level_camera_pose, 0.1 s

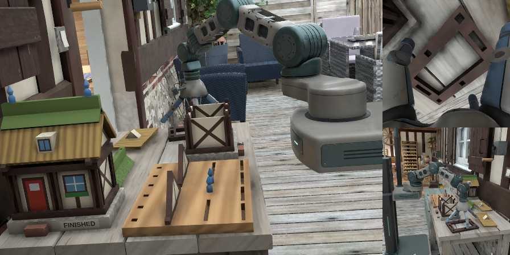R -22 409 1650, 0 100 0, -5 0 100, 160, tips 0 -93 157, 124 0 138, 0 93 157, -124 0 138. Base. Camera 460, -2 25 97, 100 10 0
R495602663500600500495500600160t500500500i500500500m500500500r500500500 B500500500

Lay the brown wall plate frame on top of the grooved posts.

R495604663501600500494500600160
